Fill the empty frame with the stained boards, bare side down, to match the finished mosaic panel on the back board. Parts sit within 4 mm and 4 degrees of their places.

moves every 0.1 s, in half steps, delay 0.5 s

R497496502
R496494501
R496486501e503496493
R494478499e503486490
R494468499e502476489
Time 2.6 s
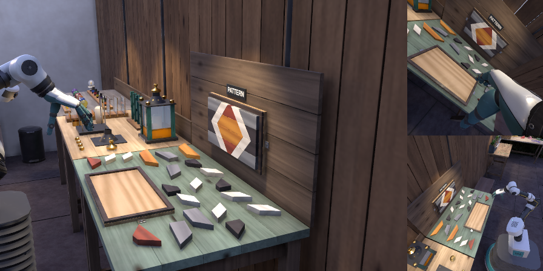C516 R394579556500600500587500550096t515488623i521606624m504606625r487607622l472604602e311567507

R493462500500500497500e501466487
R496454501e499456488
R496448501e497446492
R497442502e496438501
R497442502e494436502
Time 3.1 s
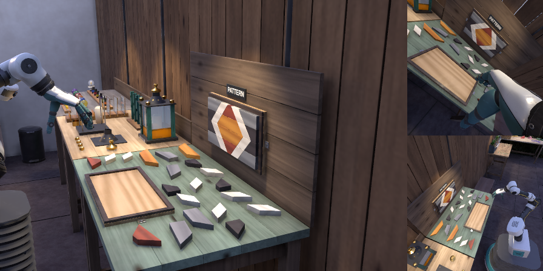C516 R393576556500600500587500550096t515488623i521606624m504606625r487607622l472604602e310563507

R497448502e499444496
R498454501e503452490
R498454501e501452492
R500452503e501450494
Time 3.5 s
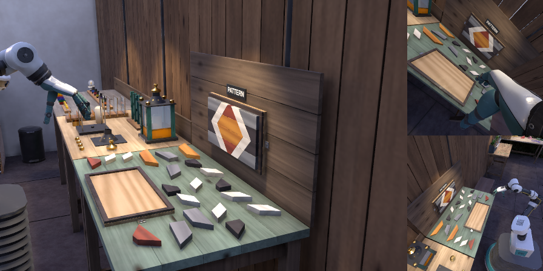C516 R392568555501600501587499550096t515488623i521606624m504606625r487607622l472604602e308552507

R500454503e501450492
R498452504e501450492
R498452504e501448494
R500452503e501450494
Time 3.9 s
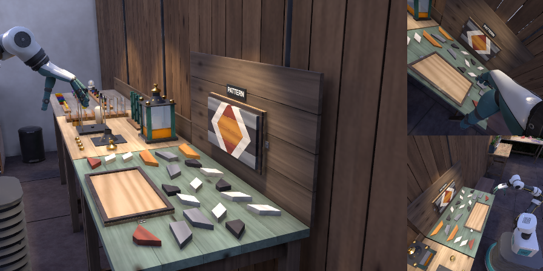C516 R392558555501600501587499550096t515488623i521606624m504606625r487607622l472604602e307540507

R500450503e500450497
R500454503e502452496
R501454504e502452496
R501456504e503454493
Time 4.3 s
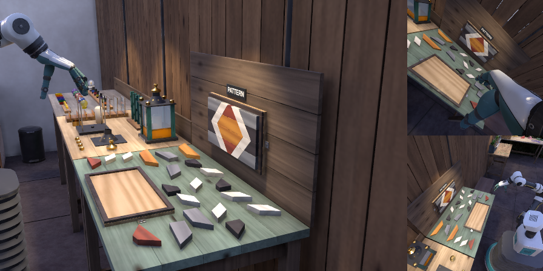C516 R392549555501600501587499550096t515488623i521606624m504606625r487607622l472604602e306529507

R501452504e502450496
R500452503e502452496
R500454503e504454495
R501454504e503454498
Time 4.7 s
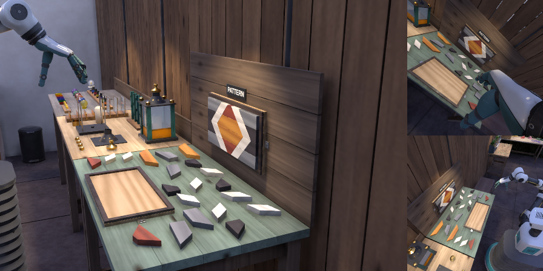C516 R392540555501600501587499550096t515488623i521606624m504606625r487607622l472604602e305518507

R501454504e503454498
R501456504e505456496
R501458504e505458494
R502456503e506456495
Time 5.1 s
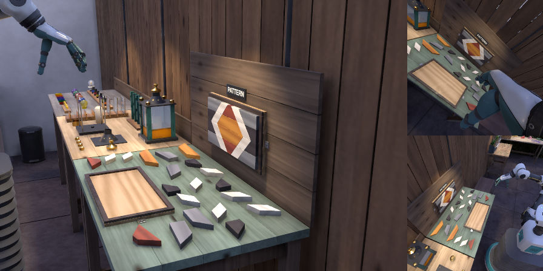C516 R392531556501600501587499550096t515488623i521606624m504606625r487607622l472604602e304507507

R501454504498500501500e505454496
R501452504e505452496
R501450504e504452495
R501452504e506456491
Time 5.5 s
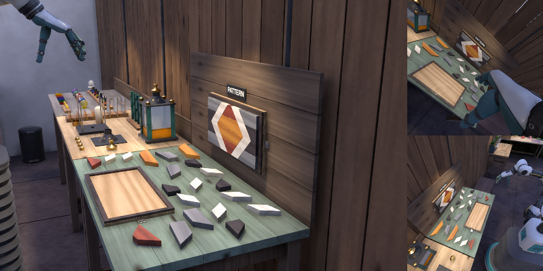C516 R393522556501600501587499550096t515488623i521606624m504606625r487607622l472604602e304498508

R501452504e505456494
R502452503e505456494
R504452505e506458495
R502456506e507460493
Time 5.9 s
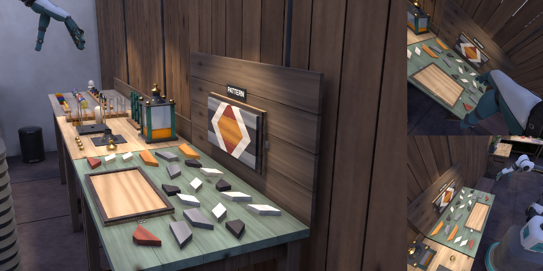C516 R393513556501600500587499550096t515488623i521606624m504606625r487607622l472604602e304487508

R501462504e508466487
R501470504e510474483
R501478504e508484487
R501486504e507492493
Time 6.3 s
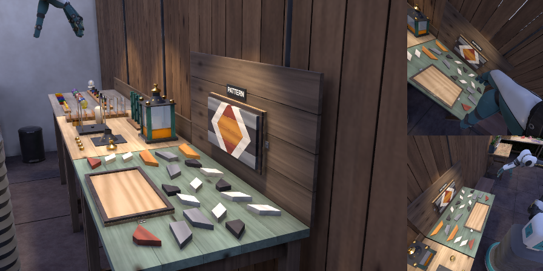C516 R393504556500600500587500550096t515488623i521606624m504606625r487607622l472604602e304477508

hold
hold
hold
Rm500499500
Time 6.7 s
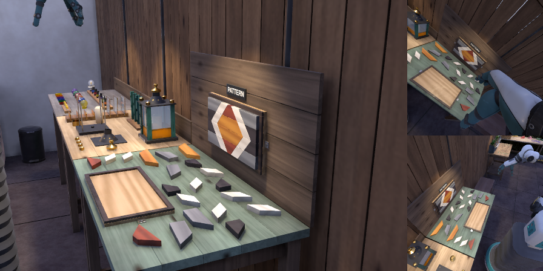C516 R393498556500600500587500550096t515488623i521606624m504606625r487607622l472604602e304470507

Ri498500500m500488501r500494501l500499500
Ri496500500m500457488r500467498l502482507
Ri495500500m502442464r502439474l505451500
Rm502457455r502446453l507438474
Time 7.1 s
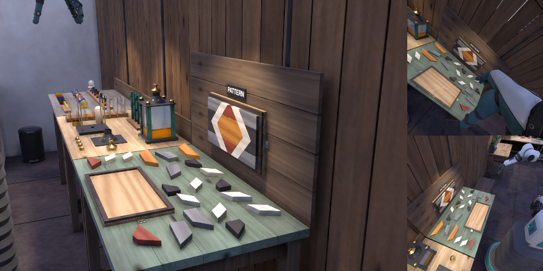C516 R393497556500600500587500550096t515488623i521606624m504606625r487607622l472604602e304470507

Ri498500500m502481466r504471452l505457454
Rr502493474l503486462
Rm500498493r500499492l501500481
Rm500500495r500500494l501501493
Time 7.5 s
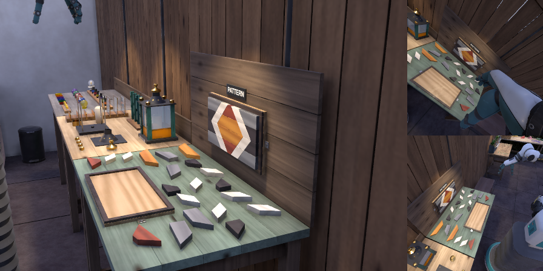C516 R393497556500600500587500550087t515488623i518605624m504575620r487583622l473593607e304470507

Rm500500497
R507496503r500500498
R516496498503498498500r500500499
R531496495505498496500
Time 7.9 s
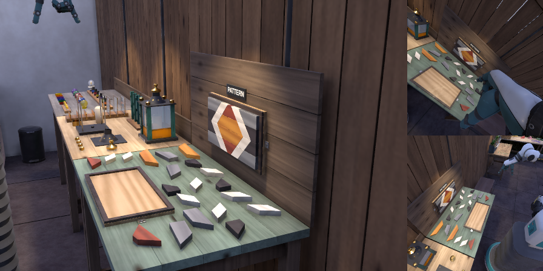C516 R393497556501600500587500550072t515488623i515605624m506543578r490540571l478539565e304470507

R545498490508498494500
R560502484508498494500
R571506479510498490500
R582512470510500490500
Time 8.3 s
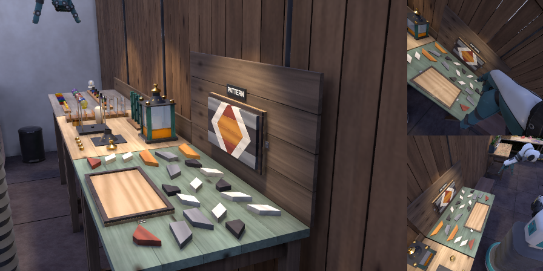C516 R394497556501600500587499550072t515488623i515606624m506543574r490540567l479539560e305470507

R591522462512502489500
R601534452512504489500
R608550442512506489500
R609568432512510489500
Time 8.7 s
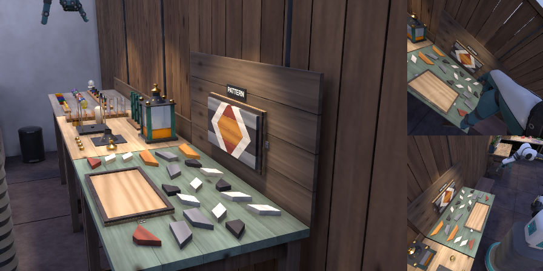C516 R403497553504600506586493551072t515488623i515606624m506543574r490540566l479539560e313475503

R609588422510512490500
R605608412507514493500
R596628404504518495500
R582648399503520498500
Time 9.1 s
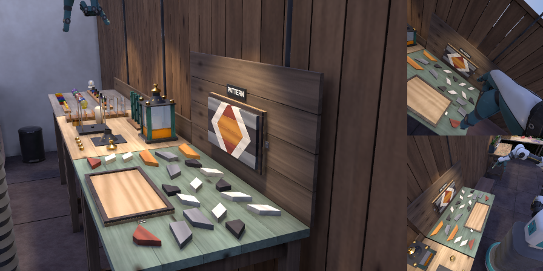C516 R422503544511598514586483549072t515488623i515606624m506543574r490540566l479539560e326485499

R566666396500522500500
R548680392495522504500e532608497
R527688397493522507500
R506690399491520509500
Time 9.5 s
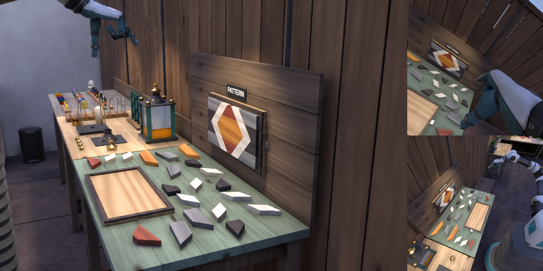C516 R444522528518596520588476540072t515488623i515606624m506543574r490540566l479539560e339504495

R486690409490518510500
R469682416488516511500
R456666426487516512500
R449650436488514514500
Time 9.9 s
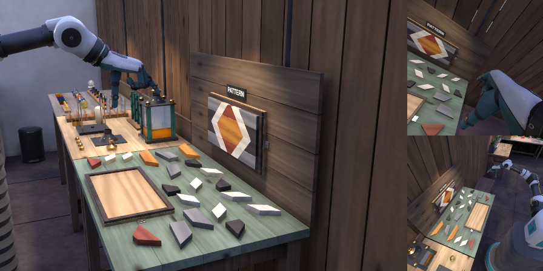C516 R457556506519597517593477527072t515488623i515606624m506543574r490540566l479539560e346525494

R448628449489510513500
R450606462491508511500
R455582471491506509500
R464556481493504507500
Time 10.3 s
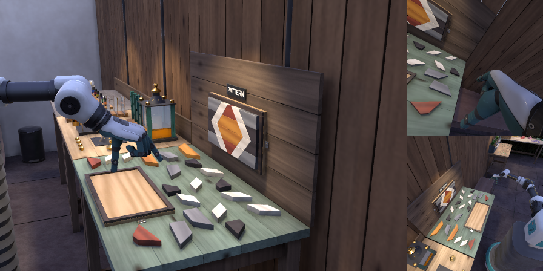C516 R455594488513599510597485517072t515488623i515606624m506543574r490540566l479539560e346542494

R476530490
hold
hold
hold
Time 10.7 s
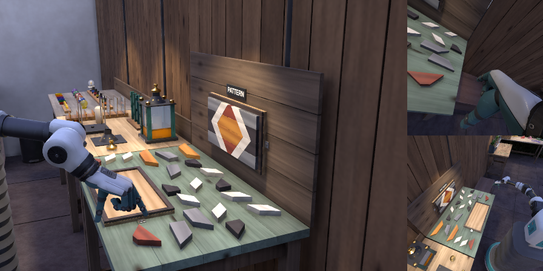C516 R445619477505600503599495511072t515488623i515606624m506543574r490540566l479539560e343554496

hold
hold
R494500509t500511501i500489501
R491506514
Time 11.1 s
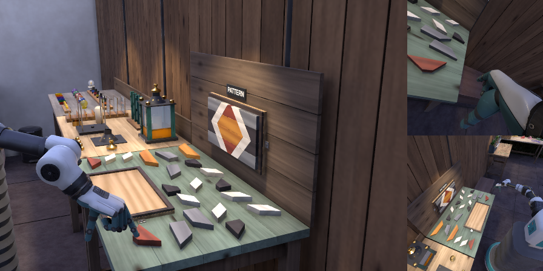C516 R442626474503600500599497510072t515488623i515606624m506543574r490540566l479539560e343556496

R486516525t500514501i500486501
R482520533500502500500t500511500i500494500
R477528544t500506500i500494500
R475532548t500501500i500499500
R477532546t500509500i500489500m500500499r500500499l500500499
R479530540t500501500i500498500m501500500r500501500l500499500
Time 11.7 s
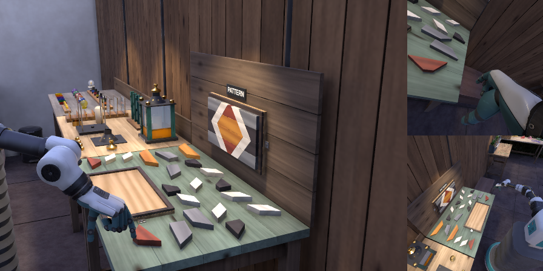C516 R441627476503600500600497510056t515498624i515595625m506543574r490540566l479539560e342556495

R485522531t500510500i500489500m500500499r500500499l500500499
R488514524t500498500i500503500m500500501r500500501l500500501
hold
hold
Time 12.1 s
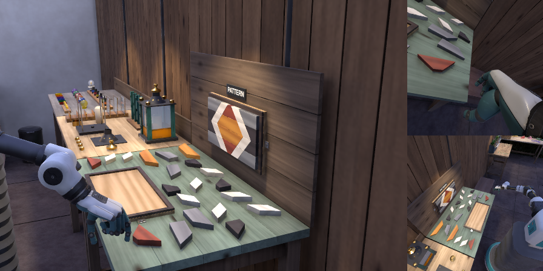C516 R438634484502600500600498509046t515505624i515588625m506543574r490540566l479539560e338555493

hold
hold
hold
hold
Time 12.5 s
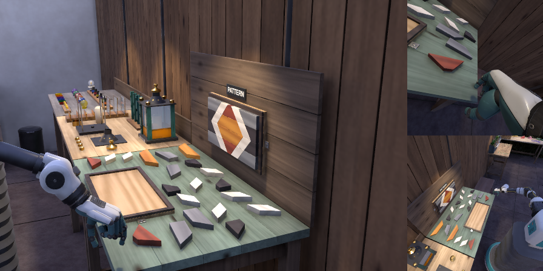C516 R435639489502600501600498509037t515511625i515582626m506543574r490540566l479539559e336558493

R495494504
R494492505
hold
R495492506
R496494505
hold
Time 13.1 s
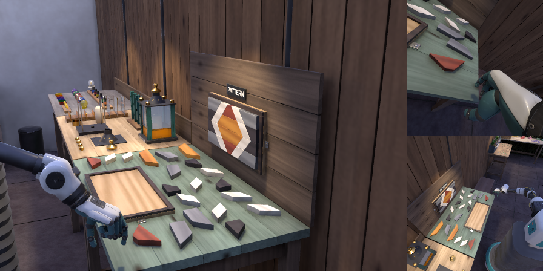C516 R435639489502600501600497509041t515508625i515585625m506543575r490540567l479539560e336558493

hold
B500499502
B502494510
B504487523
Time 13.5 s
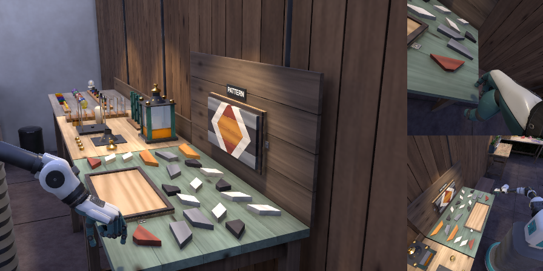C516 R435638489502600501600498509041t515508625i515585625m506543575r490540567l479539560e336556492

B507479536
B510472548
B513466558
B514462566
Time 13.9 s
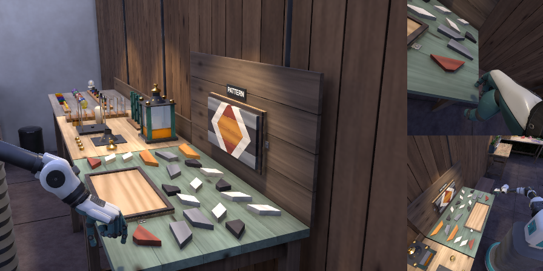C516 R436638491503600501599497510041t515508625i515585625m506543575r490540567l479539560e338556492

B515458573
B516456577
B517455579
B518455579
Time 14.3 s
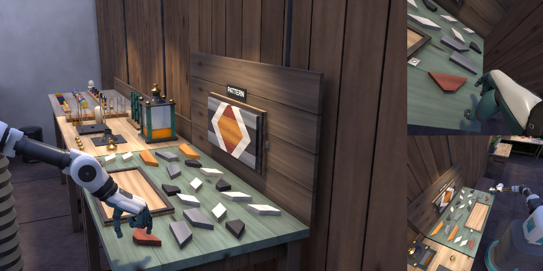C516 R458638505503600501597497523041t515508625i515585625m506543575r490540567l479539560e360557495

B517457575
B515460570
B513465562
B511470553
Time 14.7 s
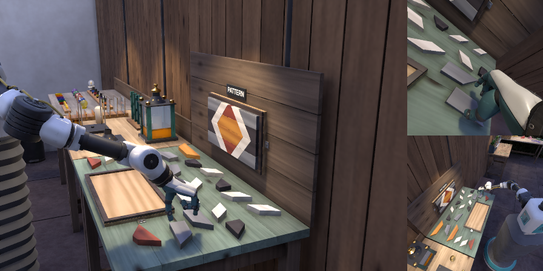C516 R490638536502600502590497544041t515508625i515585625m506543575r490540567l479539560e397557504

B509476542
B506482531
B503489518
hold
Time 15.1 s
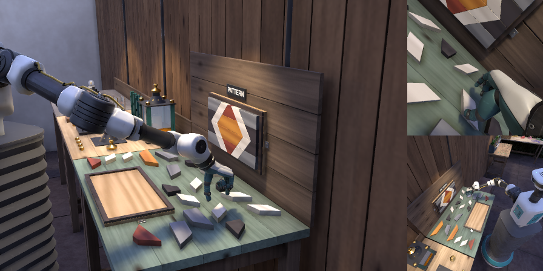C516 R514639572501600502579498562041t515508625i515585625m506543575r490540567l479539560e429556520

hold
hold
hold
hold
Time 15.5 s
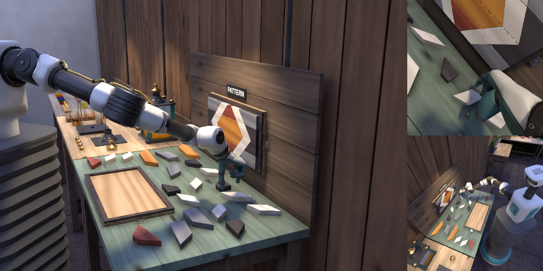C516 R522639590501600502572498569041t515508625i515585625m506543575r490540567l479539560e443556530

hold
hold
hold
hold
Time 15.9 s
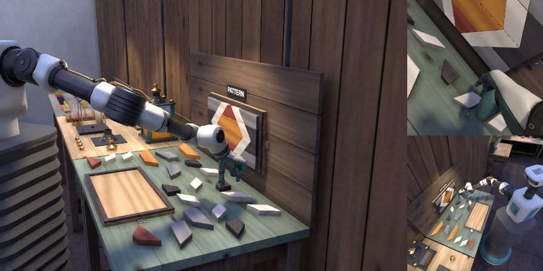C516 R521638589502600502572497569041t515508625i515585625m506543575r490540567l479539560e442556530

R503514498
R515534497
R519532499500498500500
R518512502
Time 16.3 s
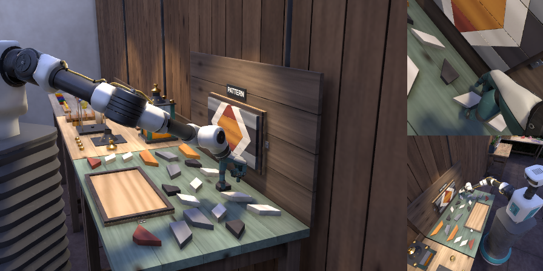C516 R522638589501600502572498569041t515508625i515585625m506543575r490540567l479539560e442556530

R511498502
hold
hold
hold
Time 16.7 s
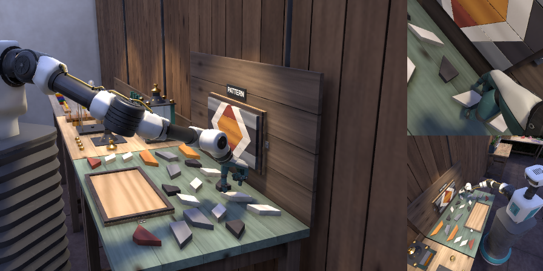C516 R525643589501600502572497569041t515508625i515585625m506543575r490540567l479539560e440567535

R498512497502500499500t500505500i500495500
R499528498
R497528500i500495500
Rt500503500i500495500
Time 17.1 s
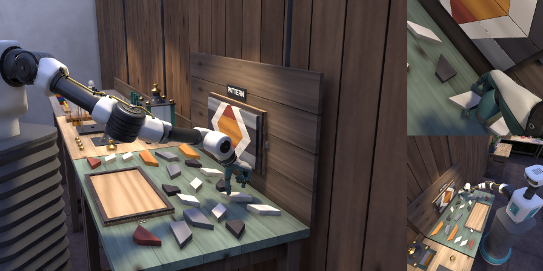C516 R527644589502600502572498570041t515508625i515585625m506543575r490540567l479539560e440569538

R496498501499500498500t500503500i500495500
Rt500503500i500495500
Rt500504500i500495500
Rm500500499r500500499l500500499
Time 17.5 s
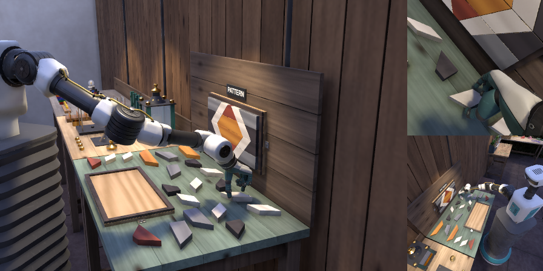C516 R527648589502600503572497570035t515512625i515581625m506543575r490540567l479539560e439573541

Rt501512498i501488498m500500497r500500497l500500498
Rt502520496i502481495l501500497
R494488499t501522496i502480495m500500497r500500497
R494478499t501523496i502478495m500500497r500500497l501501497
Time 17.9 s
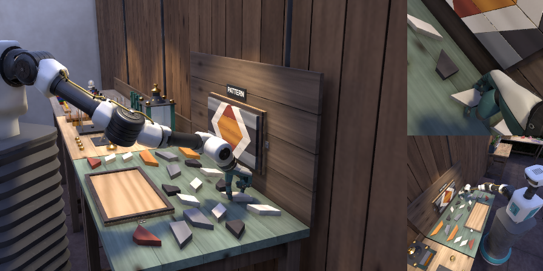C516 R527649589502600502572497570030t515514625i515576626m506543575r490540567l479539560e439573541

R497462500m500500497r500500497
R496454501t502523495m500500497r500500497l500500498
R490450503m500500497r500500497l500500498
R481456508500502500500
R465470520500504500500m500500497r500501497l500501498
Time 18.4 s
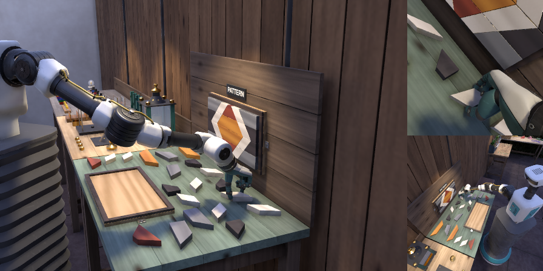C516 R527648589502600503572497570028t515516624i515574625m506543571r490540563l479539557e439572540

R451484531500506500500
R432494542500508500500m500500497l500501498
R422496549500510500500m500501498r499501499
R410496553501510502500
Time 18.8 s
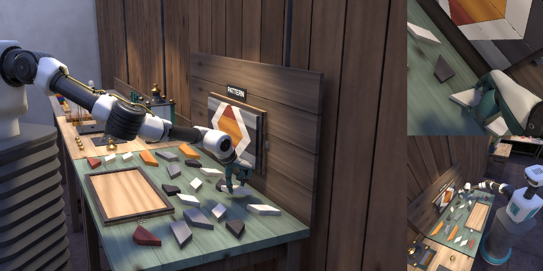C516 R526640589502600502572497570028t515516624i515575625m506543567r490540560l479540554e441563534

R401494554503512500500
R395496553501512502500t501522496m500501499r500502499l500501499
R394498552501512502500
R395496549500512500500
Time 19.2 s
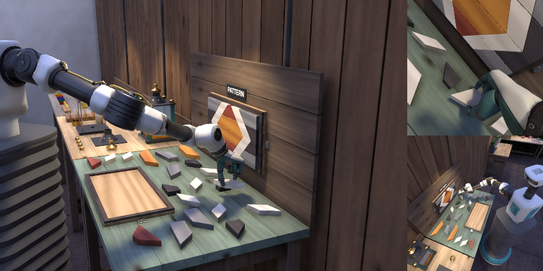C516 R517638595503600502575497567028t515516624i515575625m506544564r490541557l478541552e441557528

R393496547500512500500
R393496543500512500500
R392496541500512500500
R391498537500512500500
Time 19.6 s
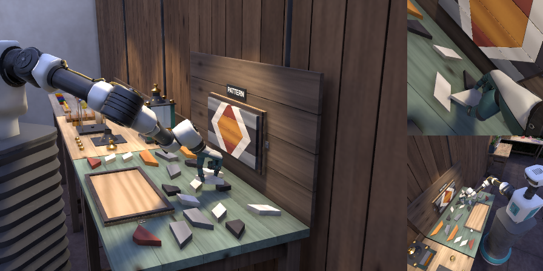C516 R498638606502600502579497561029t515516624i515575625m506545563r490542556l478542551e440558525

R388498536501512502500
R389500533498510501500
R386500530498510501500
R391502527498512501500
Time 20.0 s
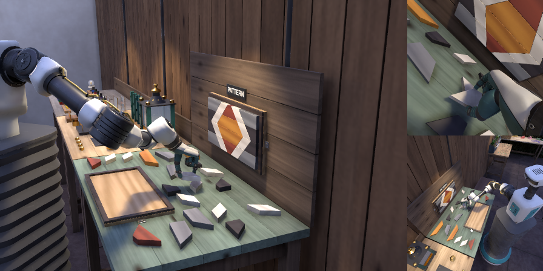C516 R477638615503600502584496554029t515516624i515575625m506545562r490543556l478542551e427579525

R401502520501512502500
R420502516501508502500
R443502509500504500500
R466504505
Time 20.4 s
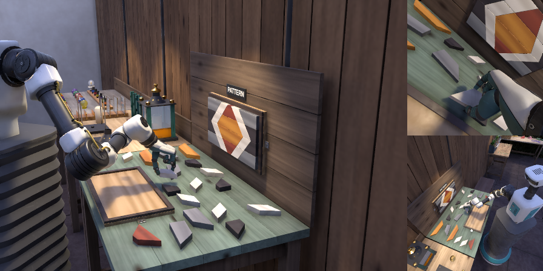C516 R455638621503600502588496547029t515516624i515575625m506545562r490543556l478542551e402604535

R485502503498502501500
hold
hold
R498498501
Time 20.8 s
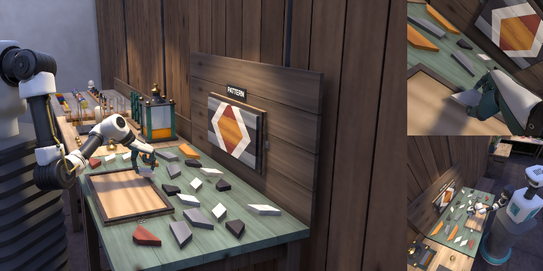C516 R437638625503600502591496541029t515516624i515575625m506545562r490543556l478542550e377613545

hold
hold
R500500503
hold
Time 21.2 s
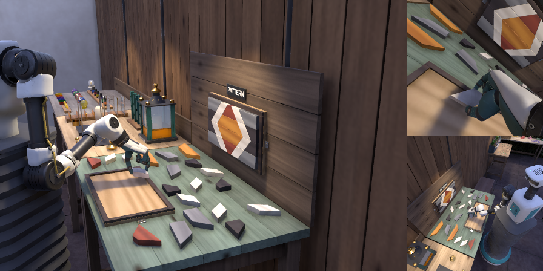C516 R434639625503600502592497540029t515516624i515575625m506545562r490543556l478542550e374613547

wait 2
R500504503
R500508503499498498500
R498512501
R498512501
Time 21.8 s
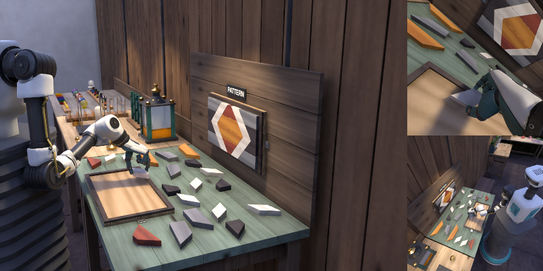C516 R434639625503600502592497540029t515516624i515575625m506545562r490543556l478542550e374613547

R496512501
R496510501
R497510502
R498512501
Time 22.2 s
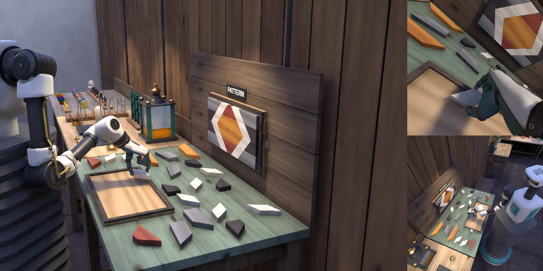C516 R435641625503600501591497541029t515516624i515575625m506545562r490543556l478542550e373613547

R500512503
R501508502
R500502503
hold
